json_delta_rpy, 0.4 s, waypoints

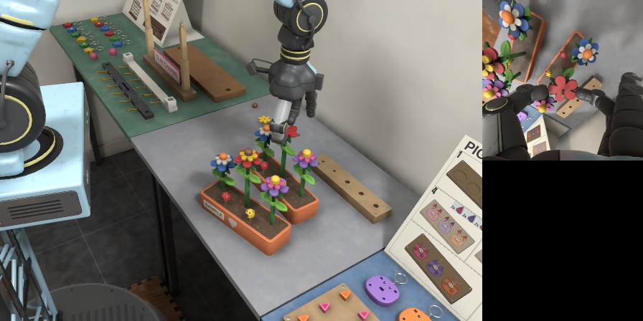R 604 71 191, -2 -1 -100, 60 80 -2, 46, tips 0 -37 160, 30 111 168, 0 32 161, -30 101 173. Camera 276 -736 794, 21 75 -63, 97 -25 2

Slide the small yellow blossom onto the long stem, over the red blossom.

{"arm": {"position": {"x": 2.0, "y": 10.6, "z": 31.7}, "rotation": {"roll": 0.6, "pitch": -0.6, "yaw": -0.2}, "grip": 0.35, "thumb": {"thumb_x": 0.0, "thumb_y": -1.5, "thumb_z": 2.4}, "index": {"index_x": 0.0, "index_y": 12.2, "index_z": -10.4}, "middle": {"middle_x": 0.0, "middle_y": 4.9, "middle_z": 2.9}, "ring": {"ring_x": 0.0, "ring_y": 21.6, "ring_z": -14.6}}}
